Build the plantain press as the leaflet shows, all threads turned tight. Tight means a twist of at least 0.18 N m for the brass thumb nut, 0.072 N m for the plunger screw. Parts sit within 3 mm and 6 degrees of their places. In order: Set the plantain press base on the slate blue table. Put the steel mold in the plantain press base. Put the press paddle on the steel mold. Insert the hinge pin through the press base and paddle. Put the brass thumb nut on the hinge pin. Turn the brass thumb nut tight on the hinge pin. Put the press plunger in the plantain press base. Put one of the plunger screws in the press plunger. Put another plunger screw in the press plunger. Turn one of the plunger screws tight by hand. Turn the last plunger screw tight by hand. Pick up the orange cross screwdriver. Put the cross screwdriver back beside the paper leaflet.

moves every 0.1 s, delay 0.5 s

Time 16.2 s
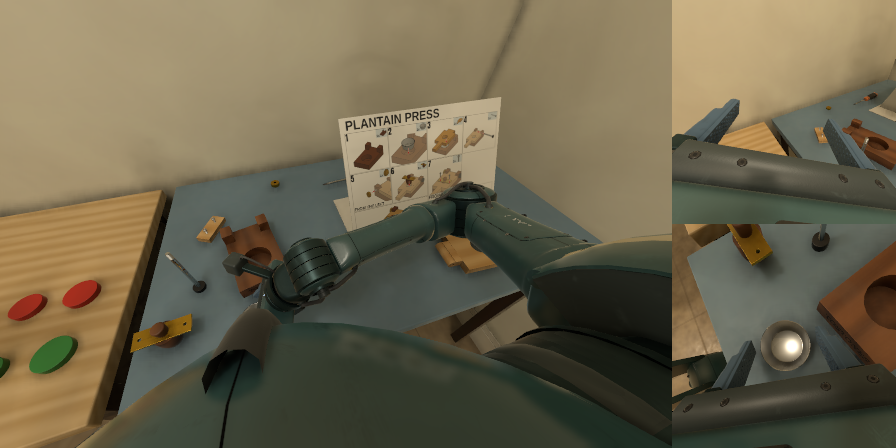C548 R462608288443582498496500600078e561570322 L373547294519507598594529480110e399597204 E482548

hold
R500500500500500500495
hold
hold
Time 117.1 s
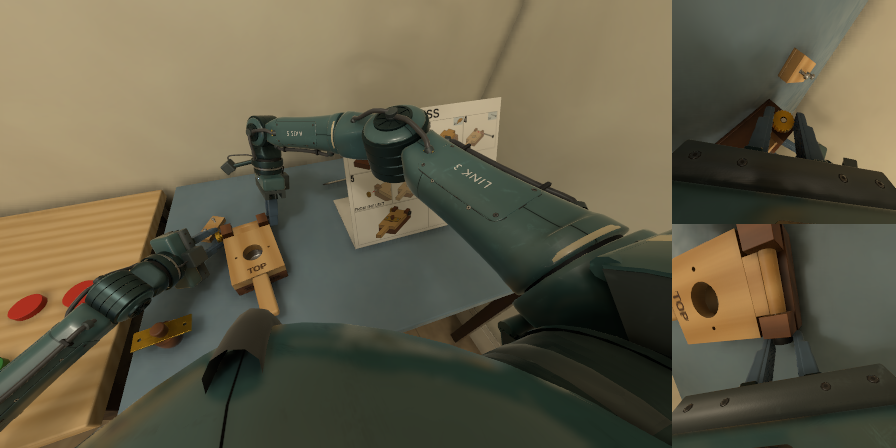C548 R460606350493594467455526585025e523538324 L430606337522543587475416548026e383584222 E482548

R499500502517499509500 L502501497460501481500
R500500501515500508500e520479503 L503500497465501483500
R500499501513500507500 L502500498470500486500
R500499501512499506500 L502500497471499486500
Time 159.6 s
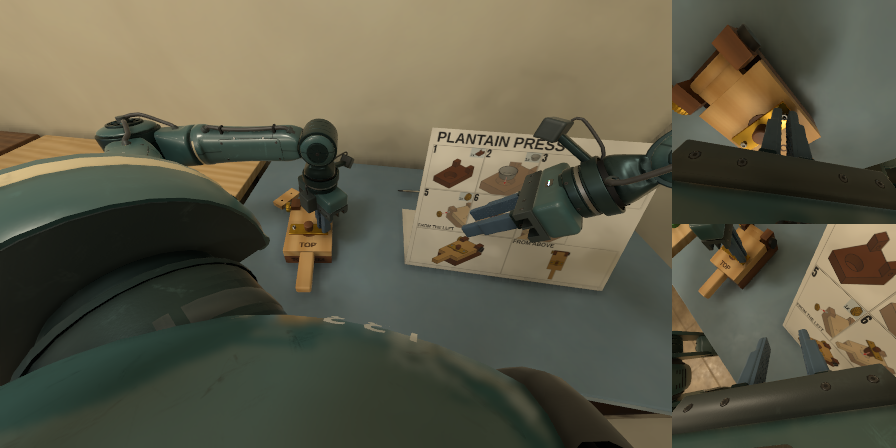C548 R559570314452580536562502578038e615519226 L495601338499600499542499409008e420547337 E542548

L500500500500438500500
L500500500500438500500
L500500500500439500500
L500500500500438500500
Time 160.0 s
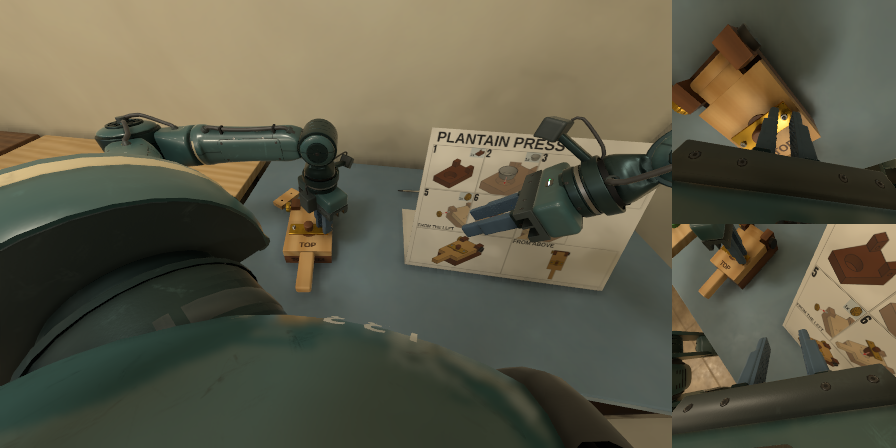C548 R559570314452580536562502578038e615519226 L495601338499600499569499427016e420547337 E542548

L500500500500439500500
L500500500500438500500
L500500500500438500500
L500500500500438500500
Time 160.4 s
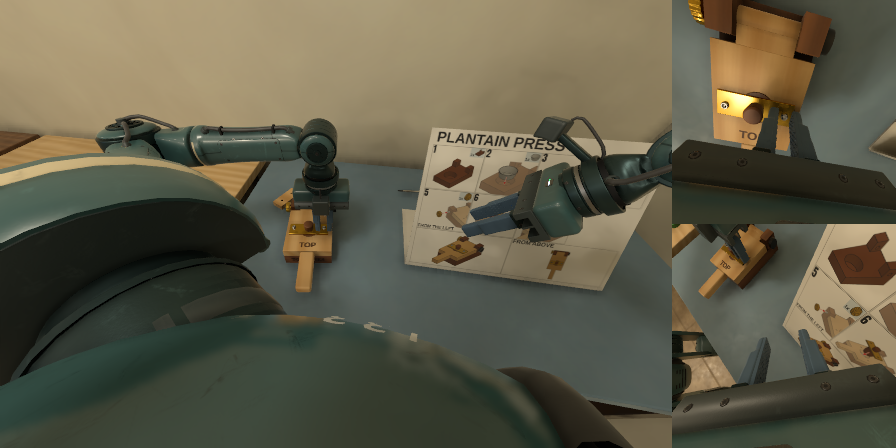C548 R559570314452580536562502578038e615519226 L495601338500600499600500508016e420548337 E542548

L500500500500439500500e501499500
L500500500500439500500
L500500500500439500500
L500500500500437500500
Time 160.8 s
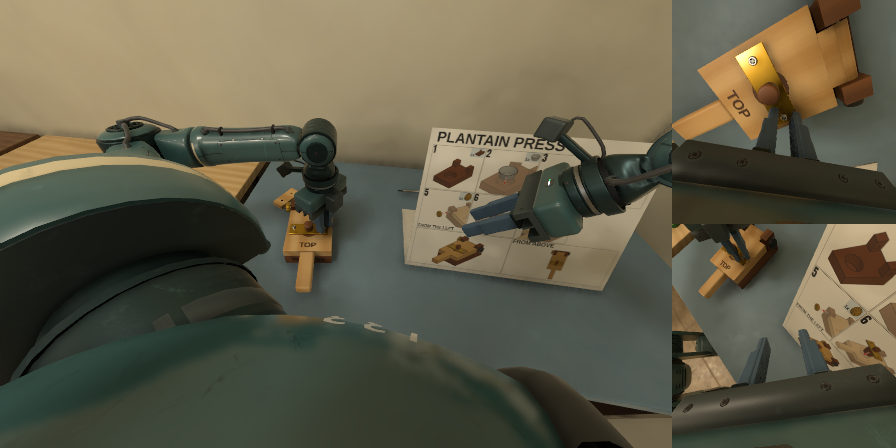C548 R559570314452580536562502578038e615519226 L495601338500600499556501583016e420549337 E542548

L500499500500438500500
L500500500500438500500
L500500500500439500500
L500500500500439499500
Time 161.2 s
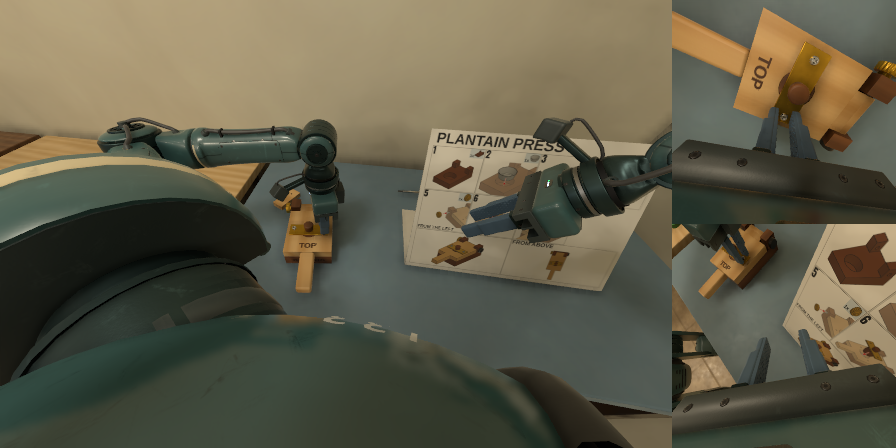C548 R559570314452580536562502578038e615519226 L495601338500600499472501596016e420549337 E542548

L500500500500438499500e500497500
L500500500500438500500
L500500500500438500500
L500500500500437500500
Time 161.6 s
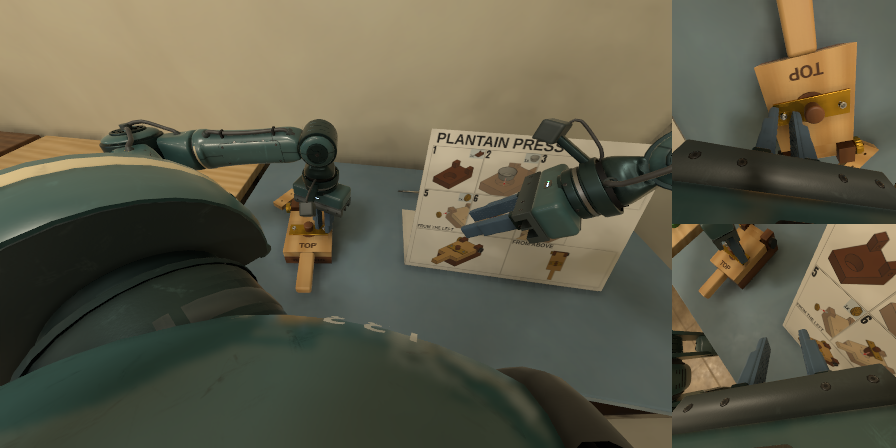C548 R559570314452580536562502578038e615519226 L495601338499600499407500537016e420550337 E542548

L500500500500442500500
L500500500500463500500
L500500500
L500500500500498500500
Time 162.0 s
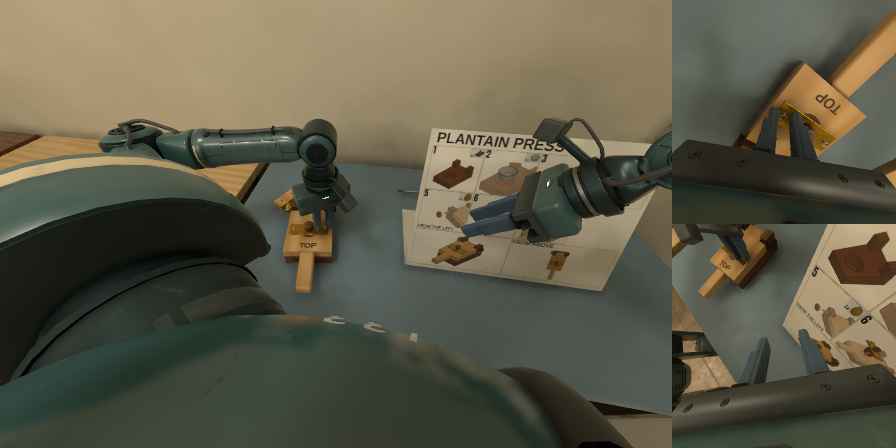C548 R559570314452580536562502578038e615519226 L495601338500600499412499452016e420550337 E542548

hold
L500500500500504500484
L500500500500525500500
L500500500500547499500
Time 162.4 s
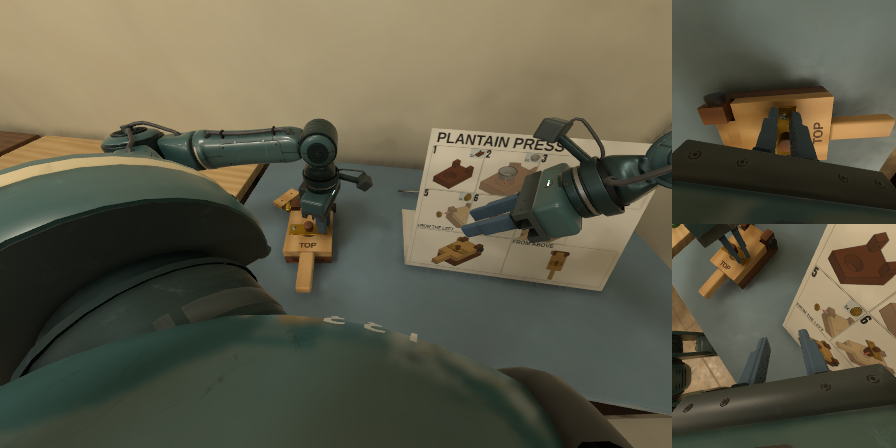C548 R559570314452580536562502578038e615519226 L495601338499600499470499405016e420551337 E542548

L500500500500559499500
L500500500500562500500
L500500499500562500500
L500500499500562500500
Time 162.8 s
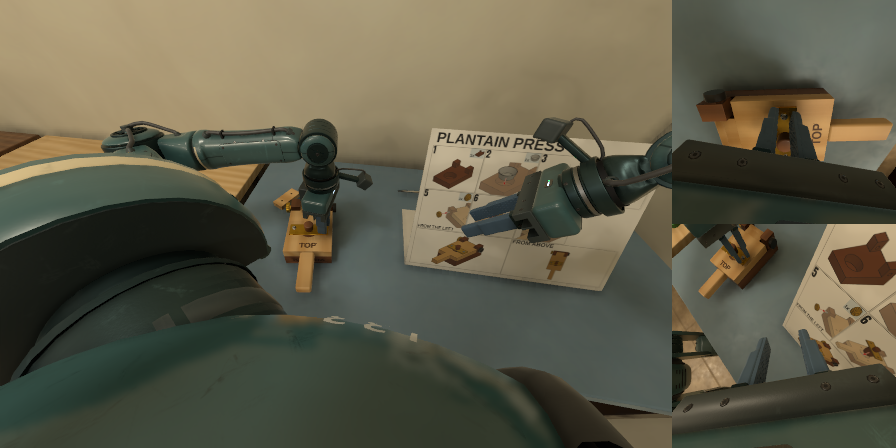C548 R559570314452580536562502578038e615519226 L495601338499600499470499405013e420551337 E542548

L500500500500561500500
L500500500500561500500
L500500500500561500500
L500500500500562500500
